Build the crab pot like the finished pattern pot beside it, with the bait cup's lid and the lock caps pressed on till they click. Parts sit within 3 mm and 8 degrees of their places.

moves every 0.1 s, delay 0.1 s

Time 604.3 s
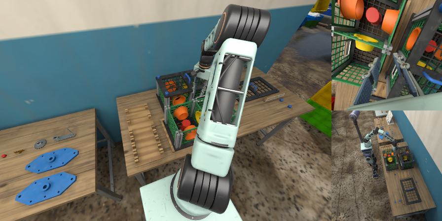C550 R557640408500600500416500555040e544529332 E480550

R555501521500464500500
R551500520500466500500
R540500516501473500500
R527500511501481500500
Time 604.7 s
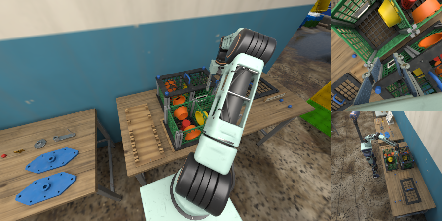C550 R581641417499600499400499503040e558544337 E480550

R514500506501490499500
hold
hold
hold
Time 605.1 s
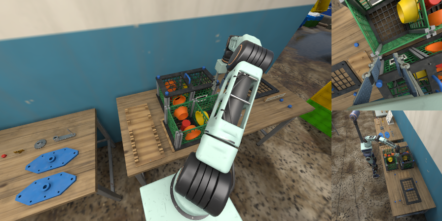C550 R589641419499600500401499485040e562550338 E480550

hold
B500499500
B500497500
B500494501
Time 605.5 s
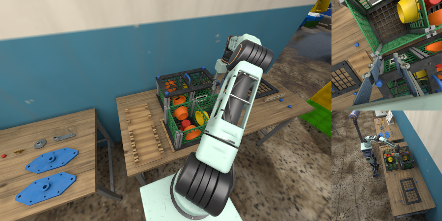C550 R589641420500600500401500486040e562550338 E480550

B500492502
B499490502
B499488501
B499485502
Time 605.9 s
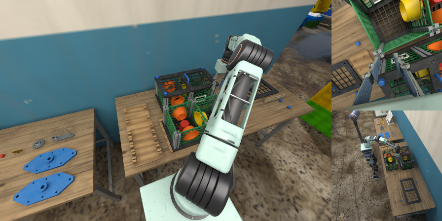C550 R589641420500600500401500486040e561550338 E480550

B500483503
B500482503
B499480503
B499478503
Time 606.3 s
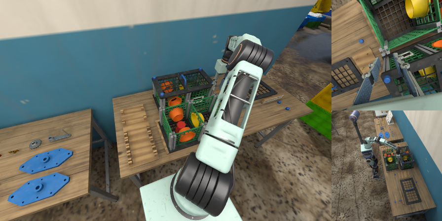C550 R589641419500600500401500486040e561550338 E480550

B499476503
B499474504
B499472504
B499470504
